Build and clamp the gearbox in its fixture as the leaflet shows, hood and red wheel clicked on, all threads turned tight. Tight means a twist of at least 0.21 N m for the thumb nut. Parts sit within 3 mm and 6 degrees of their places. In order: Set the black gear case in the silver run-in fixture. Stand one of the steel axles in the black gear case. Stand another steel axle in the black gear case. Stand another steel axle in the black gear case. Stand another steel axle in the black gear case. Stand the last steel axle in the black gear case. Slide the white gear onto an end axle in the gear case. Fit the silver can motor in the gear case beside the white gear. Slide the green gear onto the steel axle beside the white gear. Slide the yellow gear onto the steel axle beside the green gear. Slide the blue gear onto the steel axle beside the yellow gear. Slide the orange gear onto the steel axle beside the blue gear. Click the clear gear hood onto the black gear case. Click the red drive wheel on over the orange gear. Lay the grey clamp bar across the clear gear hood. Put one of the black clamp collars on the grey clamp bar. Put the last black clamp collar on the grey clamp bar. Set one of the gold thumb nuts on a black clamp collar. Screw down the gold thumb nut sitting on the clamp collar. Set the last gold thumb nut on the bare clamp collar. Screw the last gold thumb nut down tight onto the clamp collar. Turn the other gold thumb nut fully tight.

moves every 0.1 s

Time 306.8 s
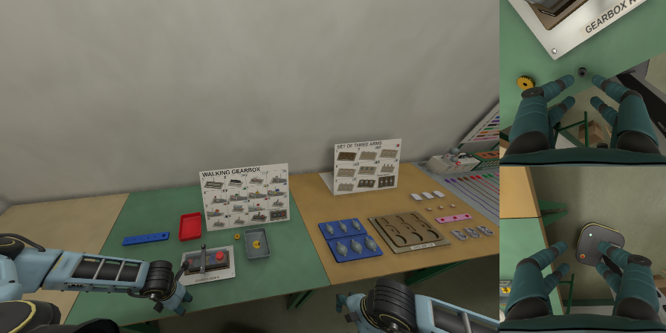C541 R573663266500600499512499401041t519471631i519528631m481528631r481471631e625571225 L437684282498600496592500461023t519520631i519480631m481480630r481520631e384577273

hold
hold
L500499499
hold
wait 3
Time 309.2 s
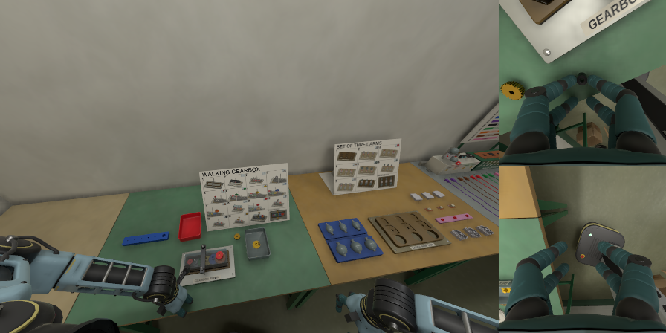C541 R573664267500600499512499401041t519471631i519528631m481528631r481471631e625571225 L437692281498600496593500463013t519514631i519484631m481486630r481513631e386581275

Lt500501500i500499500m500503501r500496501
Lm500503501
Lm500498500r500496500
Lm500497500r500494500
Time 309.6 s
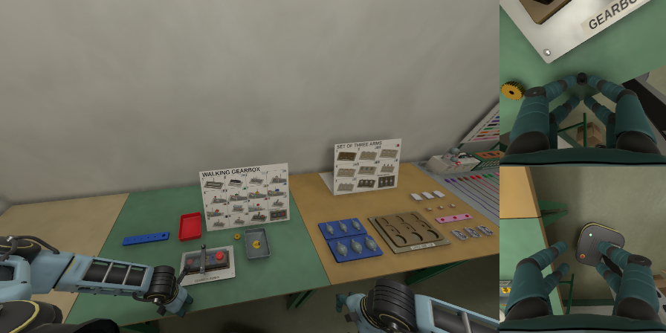C541 R573664266500600499512499401041t519471631i519528631m481528631r481471631e625571225 L437692281498600496593500463014t519514631i519484631m481488631r481509631e386581275

Lt500499500i500501500m500502499r500498499
Lt500496499i500506498m500509497r500494497
Lt500494498i500509497m500512496r500492496
hold
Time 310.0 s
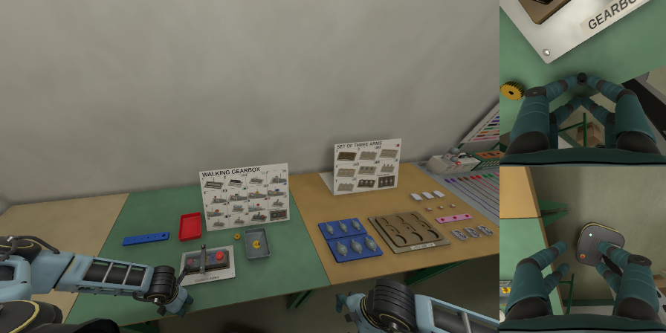C541 R573664266500600499512499401041t519471631i519528631m481528631r481471631e625571225 L437692281498600495593500463012t519513630i519485630m481491629r481504630e386581275

Li500509497
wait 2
L500495499
L501487501
L507475508
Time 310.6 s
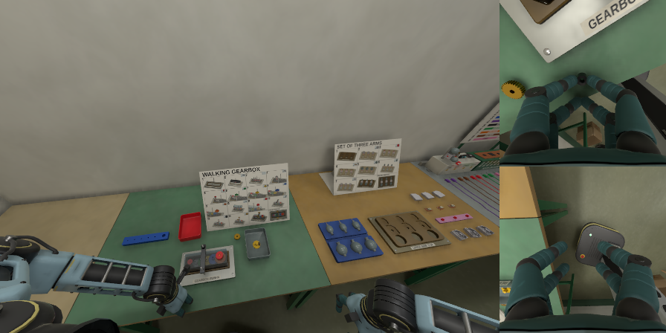C541 R573663266500600499512499401041t519471631i519528631m481528631r481471631e625571225 L437691281498600495593500463011t519513630i519485630m481492629r481504630e386580275

L514465517
L522458526
L527455531
L529456533
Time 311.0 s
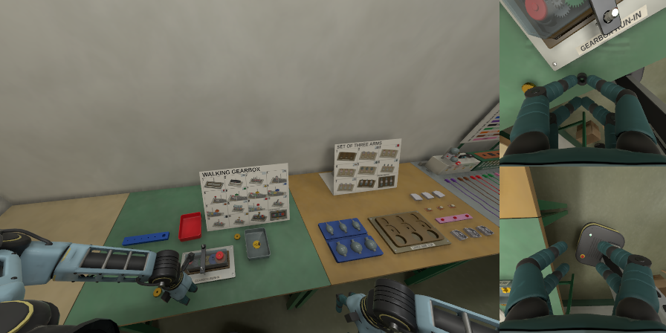C541 R573663266500600499512499401041t519471631i519528631m481528631r481471631e625571225 L443678288498600495593500463011t519513630i519485630m481492629r481504630e385577276

L527460532
L522471526
L516483518
L509493510
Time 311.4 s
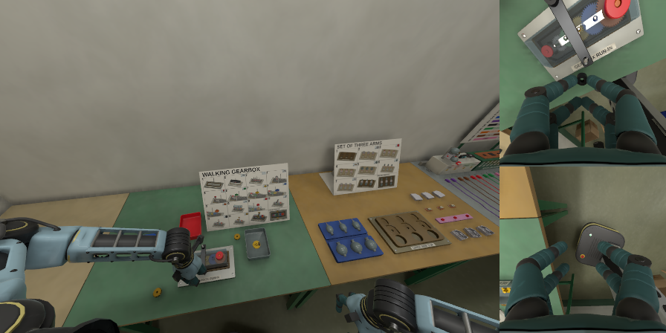C541 R572663266500600499512499401041t519471631i519528631m481528631r481471631e625571225 L450668297498600495593500463011t519513630i519485630m481492629r481504630e388576280

hold
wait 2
L500499499
hold
hold
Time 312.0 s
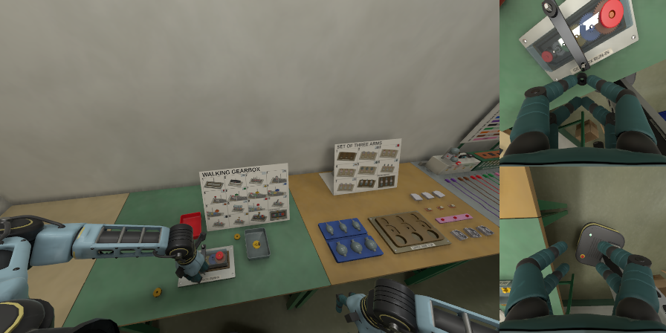C541 R573663266500600499512499401041t519471631i519528631m481528631r481471631e625571225 L452667299498600495593500463011t519513630i519485630m481492629r481504630e388576281

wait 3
L500501500e502498504
L501502501
L502503503
L503503504
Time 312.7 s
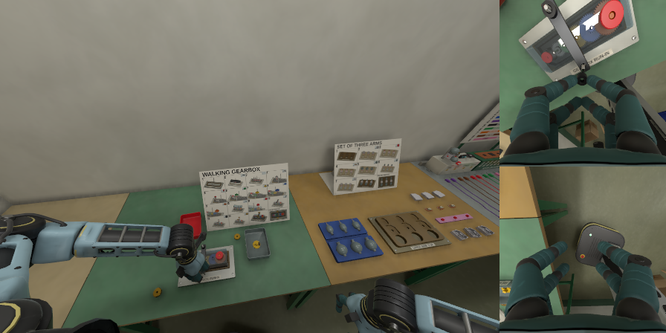C541 R573663266500600499512499401041t519471631i519528631m481528631r481471631e625571225 L452668299498600495593500463011t519513630i519485630m481492629r481504630e389576282

L503504504
L502504503
L501504502
L500504500
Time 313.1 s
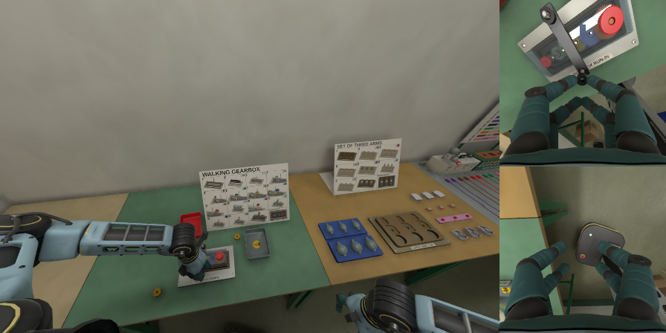C541 R572663266500600499512499401041t519471631i519528631m481528631r481471631e625571225 L453669301498600495593500463011t519513630i519485630m481492629r481504630e390577283

L500504499
L500504499
L500504499
L500504499
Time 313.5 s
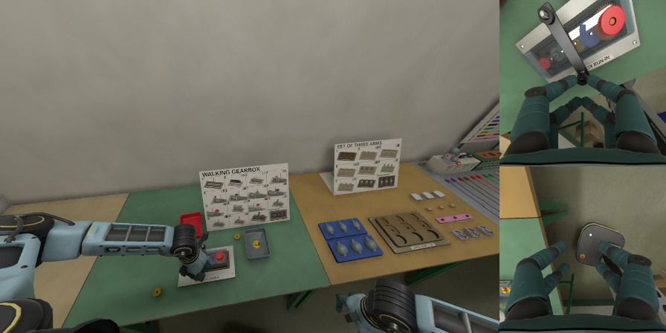C541 R573663266500600499512499401041t519471631i519528631m481528631r481471631e625571225 L453671301498600495593500463011t519513630i519485630m481492629r481504630e391577284

L500505499
L500506499
L499507499
L499507499
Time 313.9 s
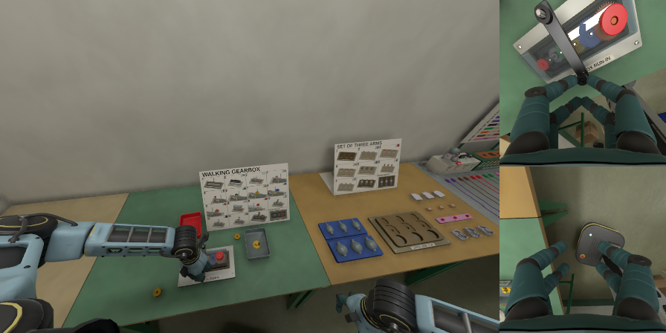C541 R573663266500600499512499401041t519471631i519528631m481528631r481471631e625571225 L453673301498600495593500463011t519513630i519485630m481492629r481504630e391578284

L500507499
L500507499
L500505499
hold
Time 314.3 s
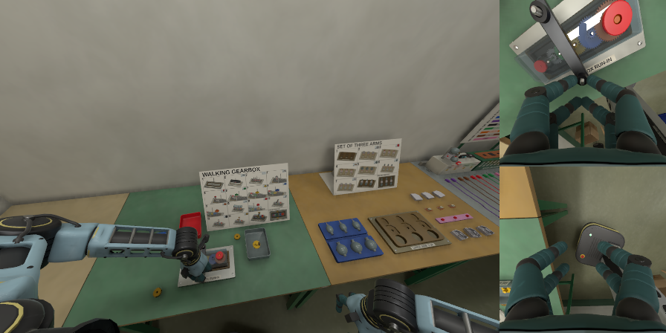C541 R573663266500600499512499401041t519471631i519528631m481528631r481471631e625571225 L453675301498600495593500463011t519513630i519485630m481492629r481504630e392579284

hold
hold
Lt500496499i500506498m500505498r500496498
Lt500499499i500502499m500502499r500499499
Lt500501500i500499500m500499500r500501500
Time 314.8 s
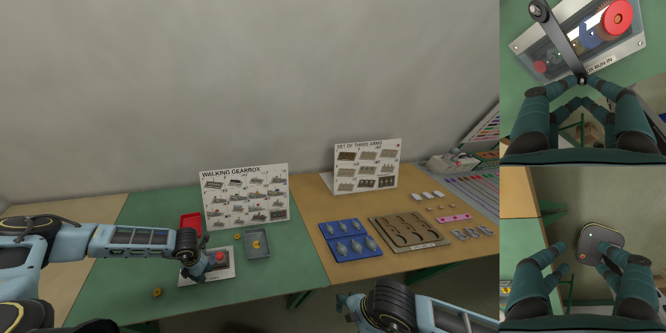C541 R573663266500600499512499401041t519471631i519528631m481528631r481471631e625571225 L453675301498600495593500463012t519513630i519485630m481492629r481505630e392580284

Lt500503500i500497500m500497500r500503500
Lt500504500i500496500m500496500r500503500
Lt500503500i500497500r500503500
Lt500501500i500499500m500495500r500509500
